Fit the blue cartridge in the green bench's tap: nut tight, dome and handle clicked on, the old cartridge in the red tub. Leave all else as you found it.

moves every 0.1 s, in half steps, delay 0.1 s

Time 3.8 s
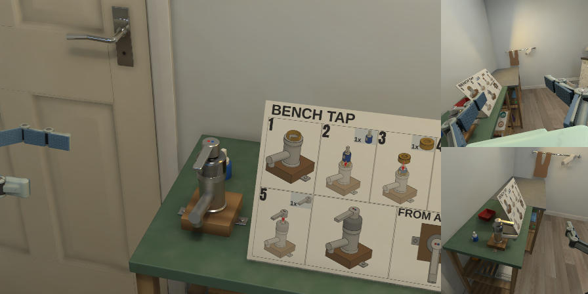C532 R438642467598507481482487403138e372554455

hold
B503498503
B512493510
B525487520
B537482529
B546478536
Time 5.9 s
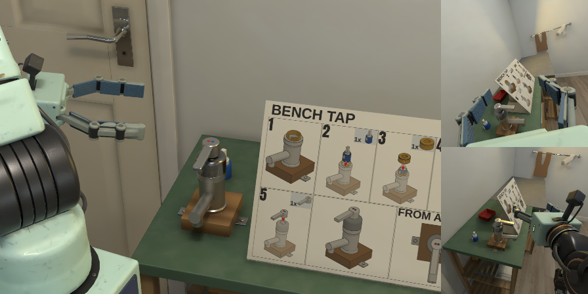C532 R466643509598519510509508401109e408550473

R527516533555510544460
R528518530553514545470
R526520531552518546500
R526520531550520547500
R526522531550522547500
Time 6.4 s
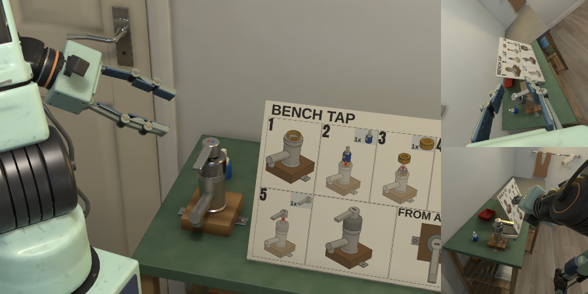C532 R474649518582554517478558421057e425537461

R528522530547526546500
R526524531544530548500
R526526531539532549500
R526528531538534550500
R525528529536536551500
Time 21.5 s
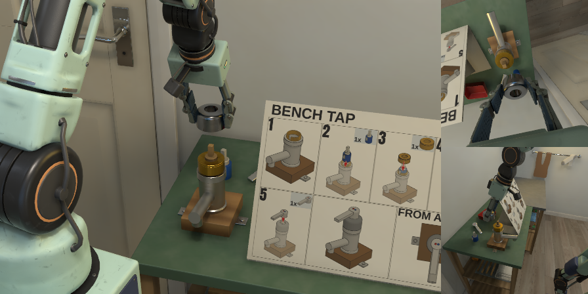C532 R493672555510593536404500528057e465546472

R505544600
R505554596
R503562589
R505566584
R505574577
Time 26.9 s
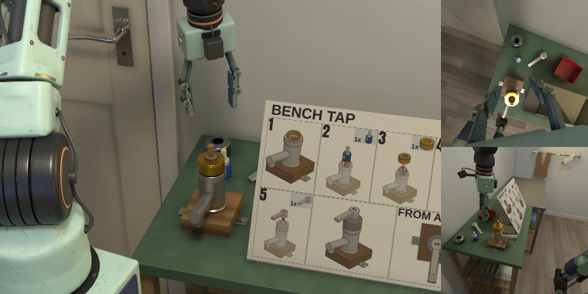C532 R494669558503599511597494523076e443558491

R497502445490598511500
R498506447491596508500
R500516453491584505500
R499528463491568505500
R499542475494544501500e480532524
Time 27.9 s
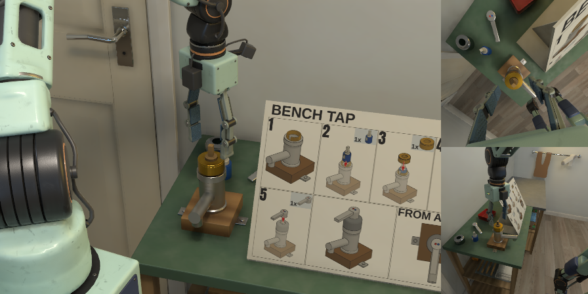C532 R493679542500600500569500428076e432565497

hold
R500510500500500500494
R501522502
R502534503
R504540502
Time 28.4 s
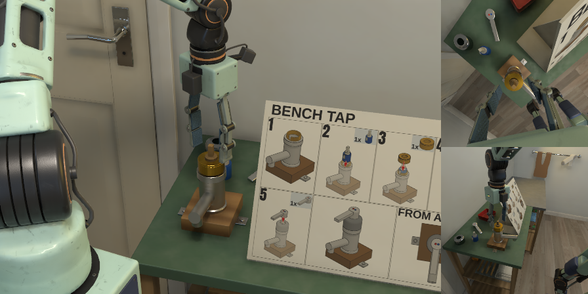C532 R493684542500600500569500428070e433568498

R502538499
R500530500
R498518501
R500508500
hold
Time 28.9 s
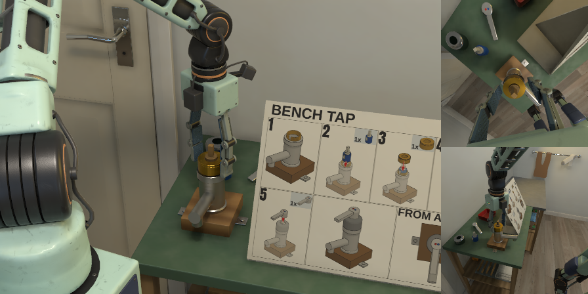C532 R493691542500600500569500428070e434571501

hold
R500500500500500500460
R500500500500500500460
R500500500500500500460
R500500500500500500460
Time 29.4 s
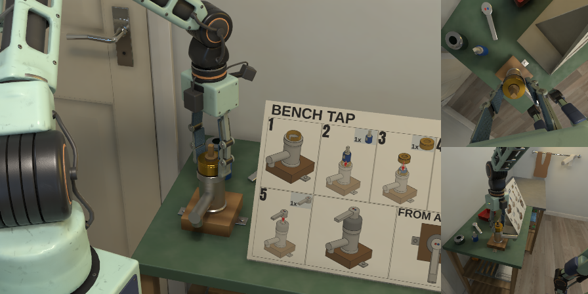C532 R493691542500600500569500428051e434571501

R502500499500500500490
R502500499500500500490
R502500499500500500490
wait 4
R502500499500454500500
R502500499500408500500
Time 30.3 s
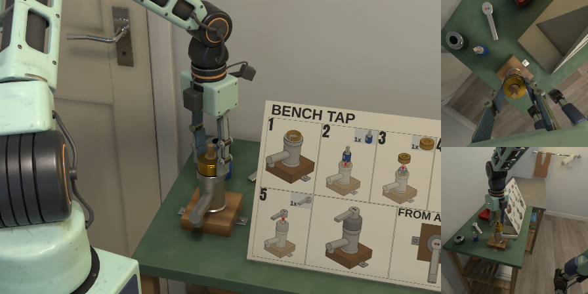C532 R493691542500600500573500431050e434571501

R502500499500392500500
R499500498500390500500
R499500498500390500500
R499498498500390500500
R499498498500390500500
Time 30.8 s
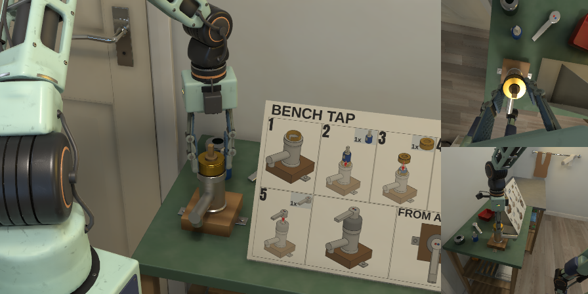C532 R493691542500600500596500526050e443565497

R499498498500390500500
R497498499501392502500
R497498499501390502500
R497498499501392502500
R497498499501392502500
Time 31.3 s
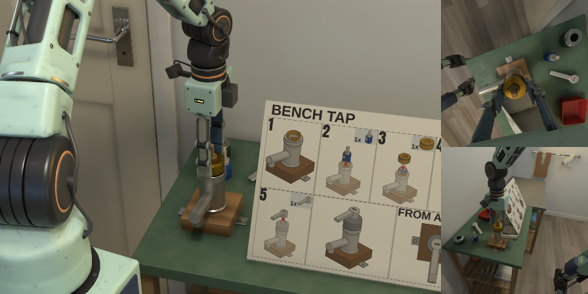C532 R493691542501600500515500599050e454561492

R497498499501392502500
R497498499501392502500
R497498499501392502500
R497498499501392502500
R497498499501392502500
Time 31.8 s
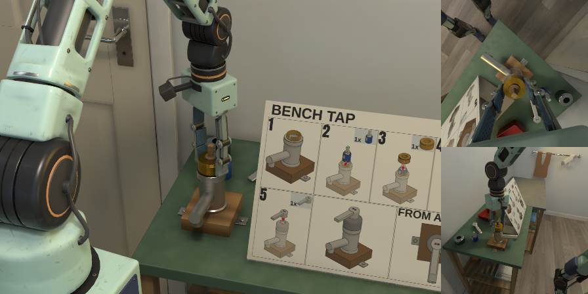C532 R493691542501600500429500571050e462559489

R497498499501392502500
R497498499501394502500
R497498499501392502500
R497498499501392502500
R497498499500390500500
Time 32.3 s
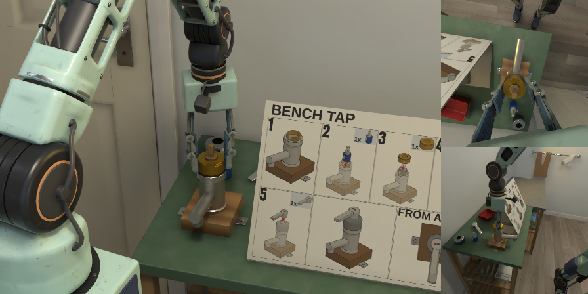C532 R494691542500600500403501475050e472559484

R496498500500390500500
R496498500501392502500
R497498499501394502500
R496496500501392502500
R496496500501390502500e529508487
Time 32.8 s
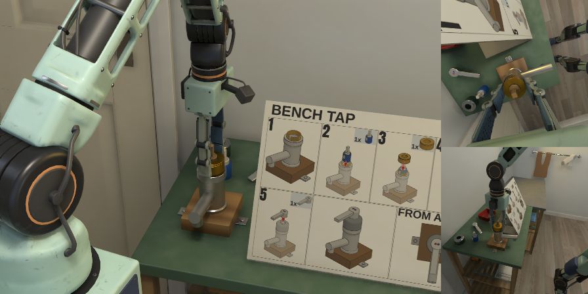C532 R494691542500600500473500404050e482561480

R496496500501392502500
R496496500501392502500
R496496500501396502500
R496496500501416502500
R496496500501440502500
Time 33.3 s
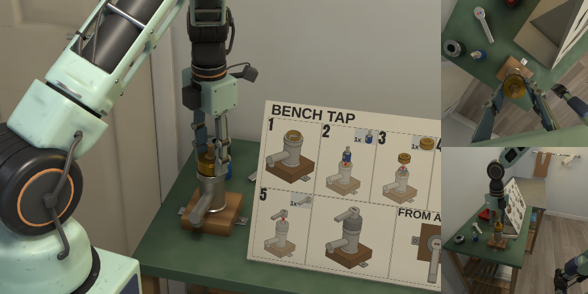C532 R494691542501600499567499425050e490564476

R496496500501464502500
R496496500501482502510
R496496500501492502500
hold
hold
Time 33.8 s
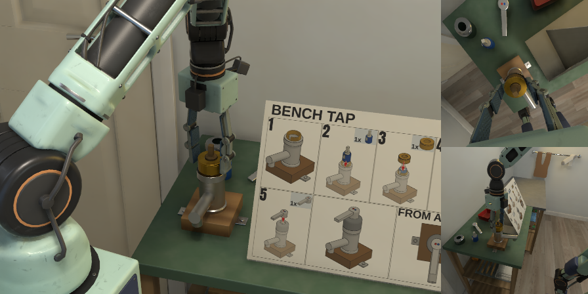C532 R493690543500600500583499445061e493565475

R502502499500510500500
R502502499500546500500
R500500500500586500500
R498500501498602501500
R500500500498606501500
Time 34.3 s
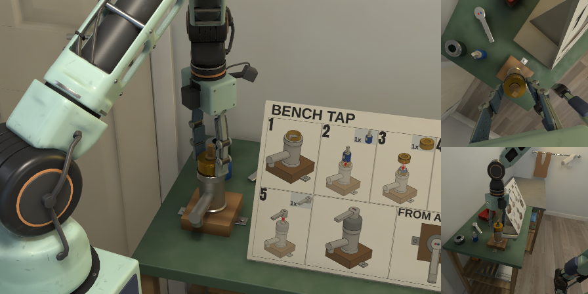C532 R493690542500600500551500414061e490564476

R500500500500606500500
R500500500499606498500
R500500500497606499500
R500500500498606501500
R500500500500604500500
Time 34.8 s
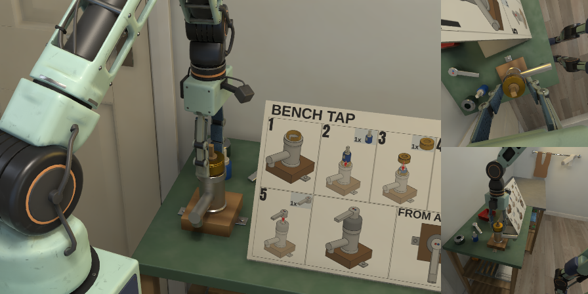C532 R493690542500600500454500411060e481560481

R500500500500604500500
R500500500498606501500
R502500499497606499500
R500500500499606498500
R498500501500604500500
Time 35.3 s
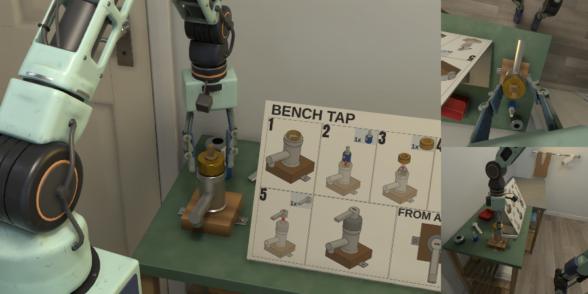C532 R493690542500600500400500502061e470559485

R500500500500606500500
R502500499498604501500
R500500500498606501500
R500500500499604498500
R500500500499604498500
